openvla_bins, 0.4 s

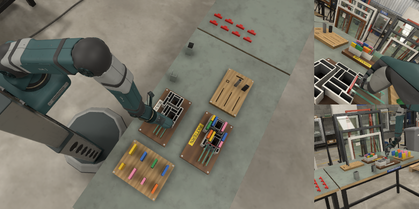R 49 85 1042, 15 13 98, 84 50 -20, 2, tips 15 35 124, 16 60 125, 7 45 63. Base. Camera 1960, 2 -33 -94

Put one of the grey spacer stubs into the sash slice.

132 123 134 131 129 127 0 128 128 128 128 128 128 128 128 128 128 128 128
